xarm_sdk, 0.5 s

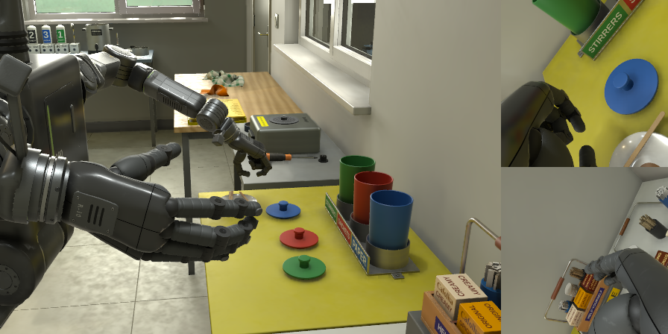R 382 -468 461, 64 76 -8, 70 -63 -34, 96, tips 15 -12 123, 21 106 124, 4 106 125, -13 107 122, -28 104 102. L 417 513 89, 4 18 -98, -100 -1 -4, 7, tips 17 -31 107, 18 -63 108, 6 -43 74, -10 -40 66, -21 -39 59. Base. Camera 433 -979 662, -2 94 -34, 100 1 0
right.set_servo_cartesian([382.4, -467.9, 461.3, -103.6, -69.7, -27.4])
right.set_gripper_position(850)
right.move_thumb(14.9, -12.0, 123.1)
right.move_index(21.1, 105.6, 124.2)
right.move_middle(3.9, 106.3, 125.3)
right.move_ring(-12.6, 106.7, 121.6)
right.move_little(-28.2, 104.4, 102.2)
left.set_servo_cartesian([417.5, 513.0, 89.4, -177.7, 10.3, -89.1])
left.set_gripper_position(62)
left.move_thumb(17.1, -31.3, 106.6)
left.move_index(18.0, -63.1, 107.6)
left.move_middle(6.4, -43.4, 74.1)
left.move_ring(-9.6, -40.2, 65.9)
left.move_little(-21.5, -39.4, 59.4)
base.move(0.0, 0.0, 0.0)

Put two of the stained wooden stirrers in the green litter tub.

right.set_servo_cartesian([382.2, -467.7, 461.4, -103.7, -69.6, -27.3])
left.set_servo_cartesian([354.8, 525.5, 45.4, -177.9, 0.3, -88.8])
left.set_gripper_position(63)
left.move_thumb(17.1, -31.4, 106.6)
left.move_index(17.1, -63.0, 107.6)
left.move_middle(6.4, -43.3, 74.1)
left.move_ring(-9.6, -40.3, 65.9)
left.move_little(-21.5, -39.0, 59.8)
base.move(0.0, 0.1, 0.0)
